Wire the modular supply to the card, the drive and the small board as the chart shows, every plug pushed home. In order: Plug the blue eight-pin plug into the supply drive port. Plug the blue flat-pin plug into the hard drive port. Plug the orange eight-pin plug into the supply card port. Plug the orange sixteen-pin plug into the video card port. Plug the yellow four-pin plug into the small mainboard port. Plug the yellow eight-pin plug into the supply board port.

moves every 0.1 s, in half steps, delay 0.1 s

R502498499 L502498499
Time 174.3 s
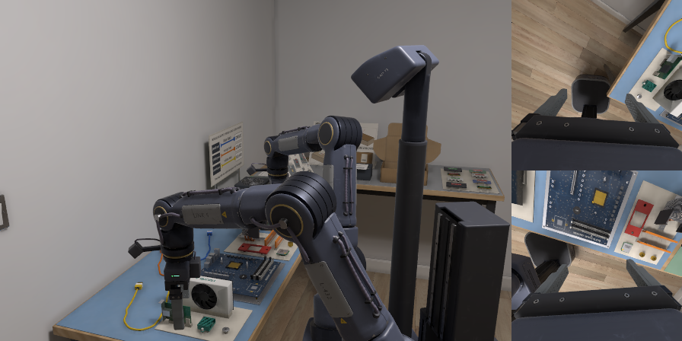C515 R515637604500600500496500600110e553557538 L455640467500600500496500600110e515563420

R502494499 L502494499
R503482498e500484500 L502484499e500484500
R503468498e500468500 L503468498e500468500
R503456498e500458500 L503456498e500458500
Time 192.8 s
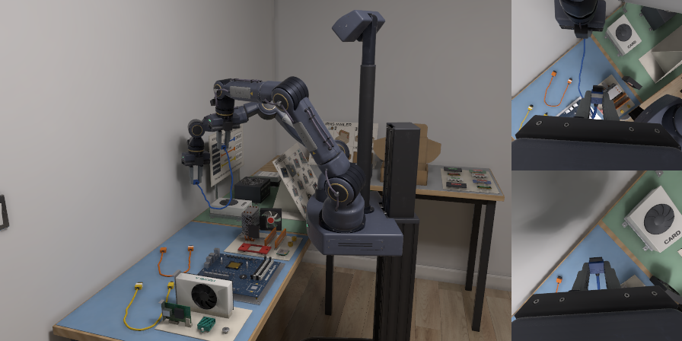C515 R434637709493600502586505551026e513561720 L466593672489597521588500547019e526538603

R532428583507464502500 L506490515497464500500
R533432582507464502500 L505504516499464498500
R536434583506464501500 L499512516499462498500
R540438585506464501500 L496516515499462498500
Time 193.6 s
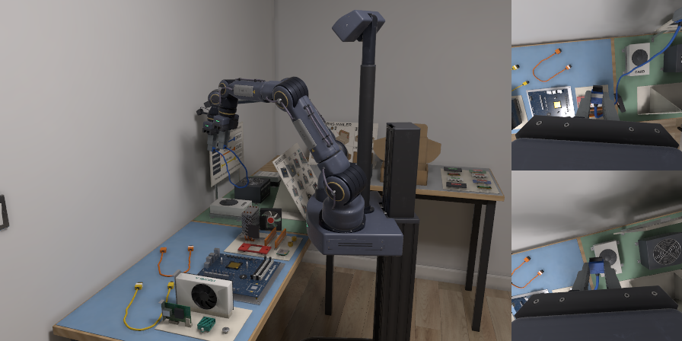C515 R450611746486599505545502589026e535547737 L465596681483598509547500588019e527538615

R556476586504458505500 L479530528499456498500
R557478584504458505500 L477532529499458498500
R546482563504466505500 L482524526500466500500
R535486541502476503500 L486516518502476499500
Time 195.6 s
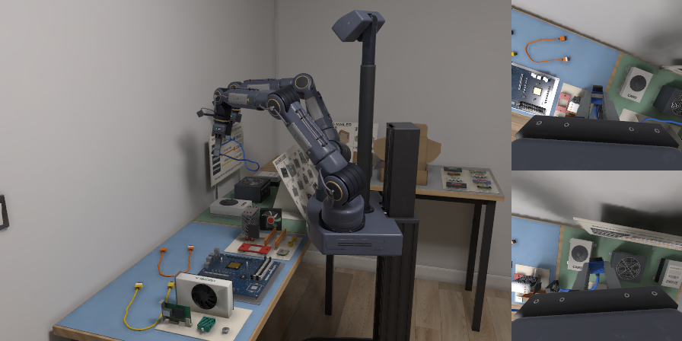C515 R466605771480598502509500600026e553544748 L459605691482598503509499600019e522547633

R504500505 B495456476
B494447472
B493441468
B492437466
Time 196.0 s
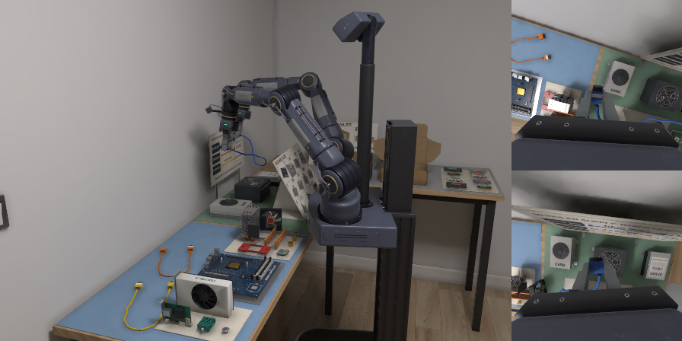C515 R478605798480598503516500599026e564544768 L466605719482598504516499599019e525547655

B492437465
B492438466
B493442468
B494447472
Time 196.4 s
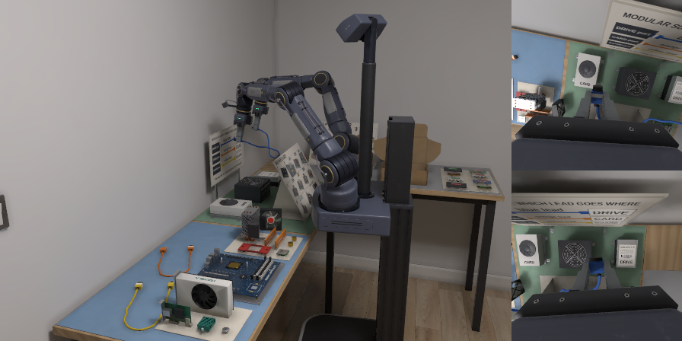C515 R502605837480598505527500596026e583544797 L481605759483598505527500596019e533547689

B495455476
B496464481
B497476487
B499488493
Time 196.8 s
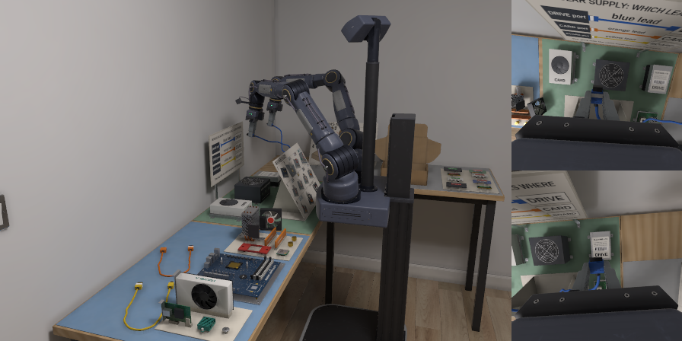C515 R521605863481598506534500594026e599544817 L494605787483598506534500594019e540547713

hold
hold
hold
hold
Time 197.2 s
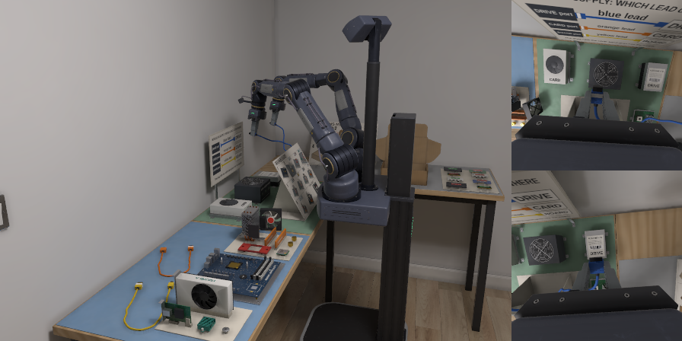C515 R523605866481598507535500594026e601544820 L495605790483598507535499594019e542547716

hold
hold
hold
R505516494498500494500 L508520494497500492500
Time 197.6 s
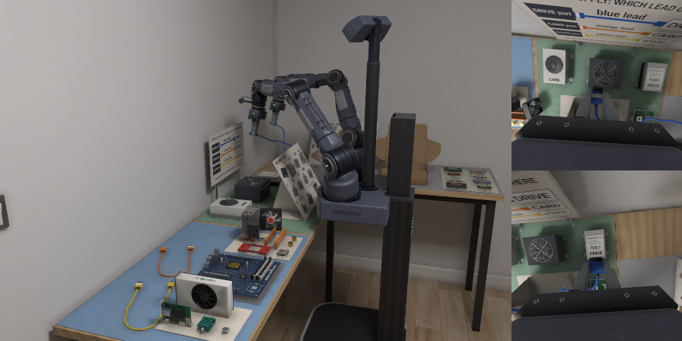C515 R523605866481598507535500594026e601544820 L496605791483598507535500594019e542547717

R511538492495500486500 L514544492494500485500
R517562490493500480500 L519570489492500476500
R519576486492500476500 L526586485490500470500
R523584483491500474500 L531596482488500467500
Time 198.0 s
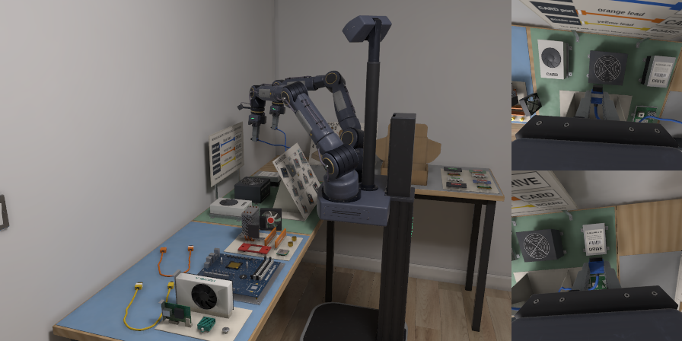C515 R525611866487599504535500594026e598546822 L497611790491600504535500594019e538550719

R524584485493500478500 L533596483487502470500
R528582484494500482500 L535598484487502470500
R528580484495500486500 L534594482490500473500
R529580486497498490500 L534594482491500474500
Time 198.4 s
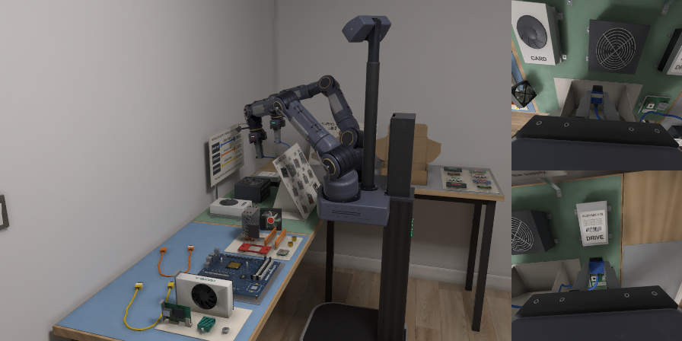C515 R530632862506600498535500594026e592551826 L505636787517598493535500594019e531561723

R531580485497498492500 L535596484492500476500
R531582485 L531596485494500482500
R530586483e498524521 L528596487497500490500
R526590485e495530524 L519594489501500502500
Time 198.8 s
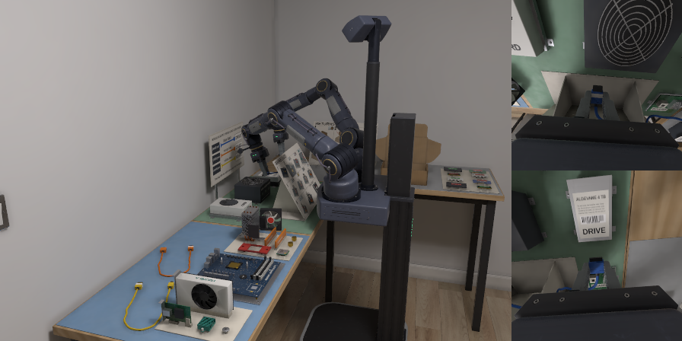C515 R536650860512599495534500594026e591555829 L512657784534593487535500594019e525572727

R522590489e488536524 L508586494506500515500
R518592491 L502572496512500533500
R511578494 L502548499517500543500
R505556496 L500526497516500538500
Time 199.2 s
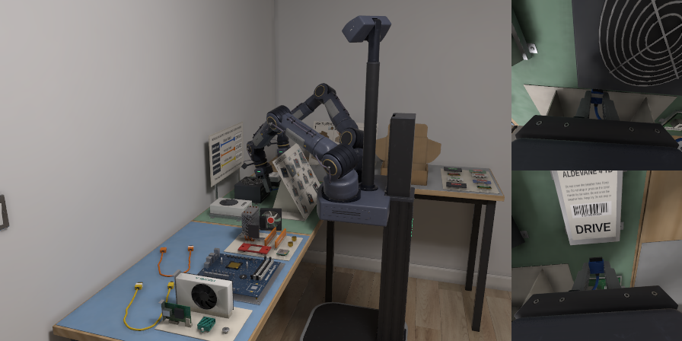C515 R541671858512599495534500594026e589562834 L514676783524597491535500594019e526574729

R499536498 L498514497510500527500
R497516500 L497504500505500514500
hold
hold
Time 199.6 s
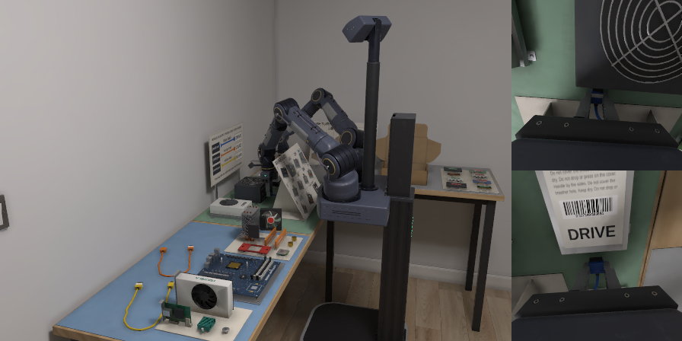C515 R541680858512599495534500594026e586568836 L514680783504600499535500594019e532567730

hold
L500498497
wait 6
R489498498500502500500 L492498499501500502500
R478498501 L482498503500500503500
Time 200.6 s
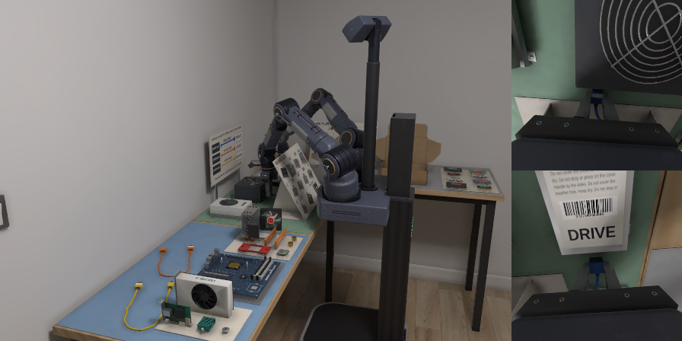C515 R541680858512599495534500594026e586567836 L514680783504600499535500594019e532567730

R481498501 L482500503
R491498502 L490500500
R494496502 L493498500
R491498502 L491496502
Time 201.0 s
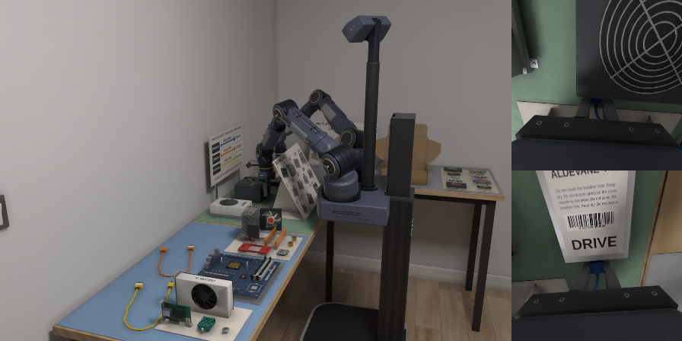C515 R538680858512599495535500594026e584569836 L510680784503600499535500594019e531569731

R488498504501500502500 L490498503501500502500
R485498504502500503500 L485498504502500503500
R484498505504500505500 L484496505504500505500
R479498505505500506500 L480496507
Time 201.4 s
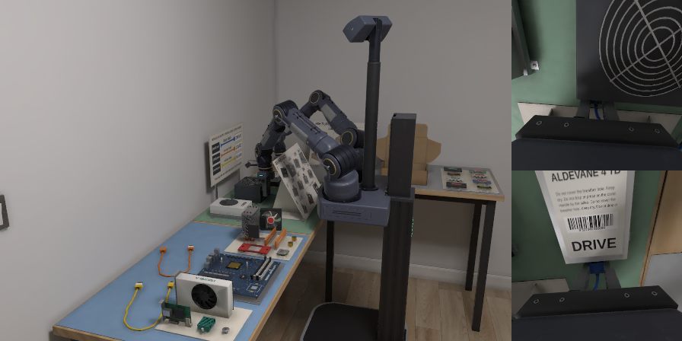C515 R537680859513599495536500593026e583570836 L510680784503600498535500594019e531570731

R476496508503498508500 L478496507503500508500
R472496509 L474496509
R473496507504500509500
hold
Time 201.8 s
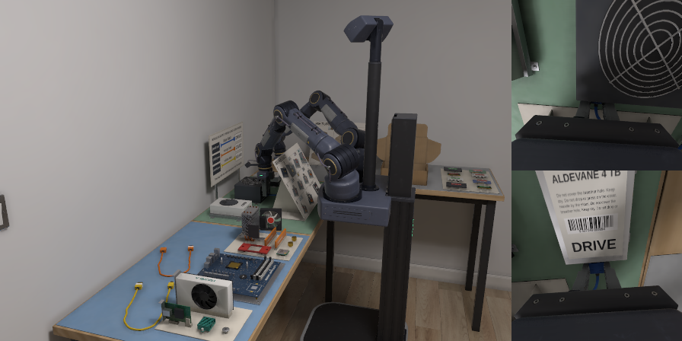C515 R537680859513599495535501594026e582571836 L509680784502600498535501594019e531571731

L476496508
hold
hold
hold
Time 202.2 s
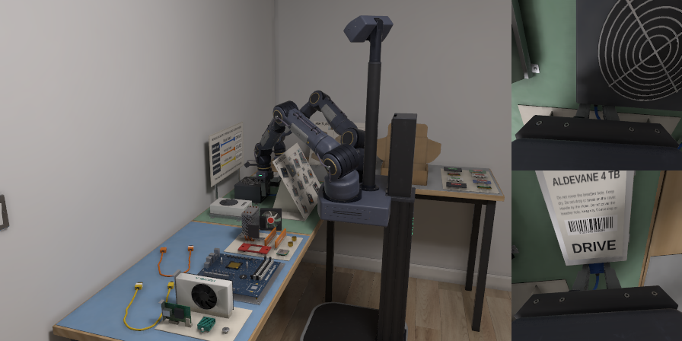C515 R536680859512599495536500593026e582571836 L508680785501600499535501594019e531571731

hold
R476496505
R473496507
R472496509
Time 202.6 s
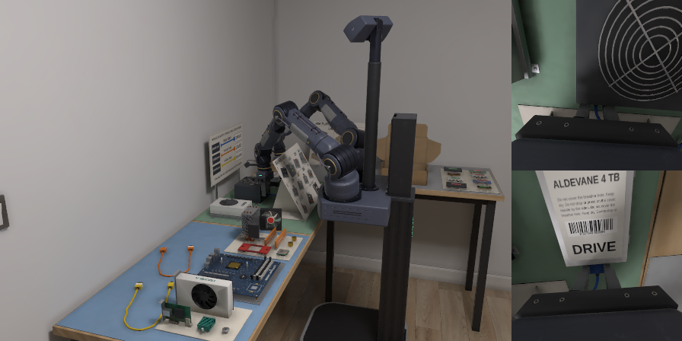C515 R536680859512599496536500593026e582571836 L508680785502600499534501594019e531571731

R469496508504500509500
hold
hold
R488496501504500505500 L494496499502502503500
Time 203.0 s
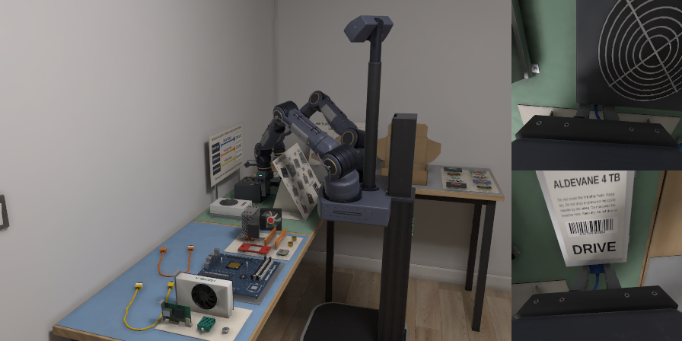C515 R536680859512599495535500594026e582571836 L508680785501600499534501594019e531571731

R502498496501500502500 L505498496502502499500
R506498495500500500500 L506498495
hold
hold
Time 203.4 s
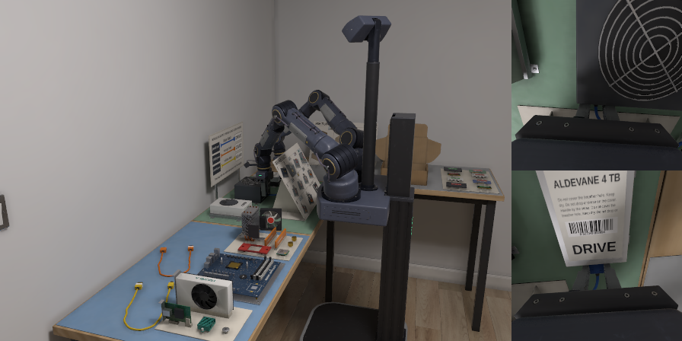C515 R536680859512599496535500594026e582570836 L508680785502600499535500594019e530570731

hold
hold
R504498495499500498512 L504498495499500498512
hold
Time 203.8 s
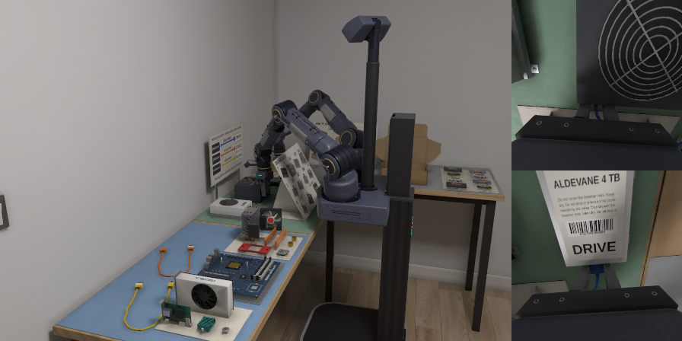C515 R536680859512599496535500594026e582569836 L508680785502600500535500594019e531570731

L506498495
hold
hold
hold
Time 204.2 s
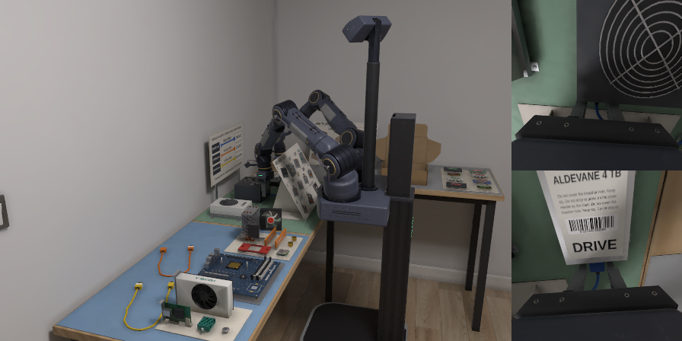C515 R537680859513599495535500594038e583570836 L509680784503600499535500594031e531570731

R503488498 L505494496499500496500
R506466495 L511484494496500488500
R508438494 L514468492492500479500
R510412493 L516454491489500468500
